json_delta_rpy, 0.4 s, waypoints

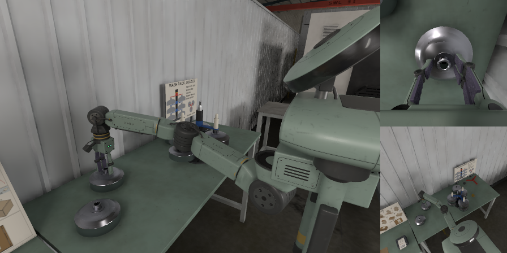R 900 98 73, 0 0 -100, 100 0 0, 48. Base. Camera 164 604 568, 49 -81 -33, -85 -52 2

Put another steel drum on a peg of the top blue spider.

{"arm": {"position": {"x": 0.2, "y": -0.1, "z": 0.3}, "rotation": {"roll": 0.1, "pitch": 0.5, "yaw": 0.0}, "grip": 0.13}}
